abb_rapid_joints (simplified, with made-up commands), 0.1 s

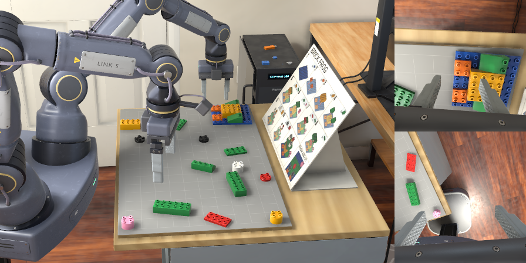R joints -21 15 -3 96 -19 76 24, 421 -160 288, 0 0 -100, 0 -100 0, 110. L joints 35 41 -19 68 0 58 54, 420 606 75, 1 0 -100, 98 22 1, 61. Torso joints 467. Base. Camera 689 -1326 1031, -15 86 -49, 99 17 1
T_ROB_R: MoveAbsJ [-21.2,15.1,-3.1,95.8,-18.8,76.3,23.8], v10, fine, tool0;
T_ROB_R: g_MoveTo 110.0;
T_ROB_L: MoveAbsJ [35.1,40.8,-19.5,67.7,-0.4,57.6,54.3], v10, fine, tool0;
T_ROB_L: g_MoveTo 60.8;
Set_torso [467.0];
Set_base [0.0,0.0,0.0];

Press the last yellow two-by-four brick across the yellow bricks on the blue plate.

T_ROB_R: MoveAbsJ [-21.2,15.2,-3.1,95.8,-18.8,76.3,23.8], v10, fine, tool0;
T_ROB_L: MoveAbsJ [33.9,32.3,-21.0,84.3,-1.9,49.6,53.2], v800, fine, tool0;
T_ROB_L: g_MoveTo 61.6;
Set_base [0.0,-0.1,0.0];
